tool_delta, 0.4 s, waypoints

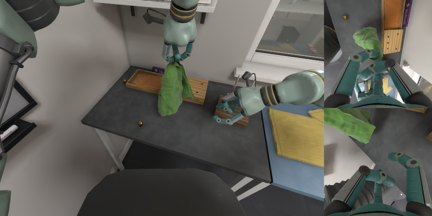R 198 390 356, -67 67 31, 61 74 -29, 48, tips 0 28 102, 30 17 147, -30 17 147. L 40 240 448, -5 93 37, -18 -37 91, 14, tips 0 -28 101, 8 -3 146, -8 -3 146. Base. Head -1 47. Camera 565, 0 74 68, 100 0 0

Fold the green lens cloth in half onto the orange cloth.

R508496508502498499499t500500500i500500500m500501500 L500500500500500500486t500500501i496501498m504501498
